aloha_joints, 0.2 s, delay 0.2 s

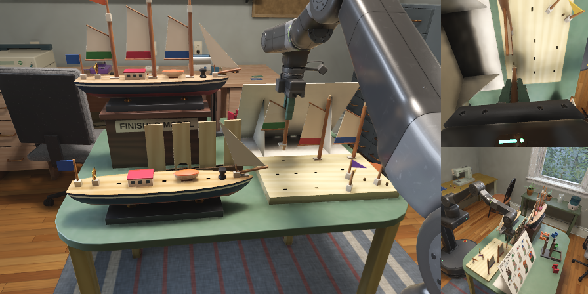R joints 2 67 36 0 78 93, 757 -89 193, 1 0 -100, -100 9 -1, 11. Torso joints 511. Base. Camera -97 303 524, 88 -18 -44, -19 -98 2
[0.033, 1.161, 0.625, 0.001, 1.365, 1.623, 0.10, 0.511, 0.000, 0.000, 0.000]

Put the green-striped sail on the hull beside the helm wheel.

[-0.067, 1.011, 0.747, 0.003, 1.395, 1.723, 0.00, 0.511, 0.000, 0.000, 0.000]
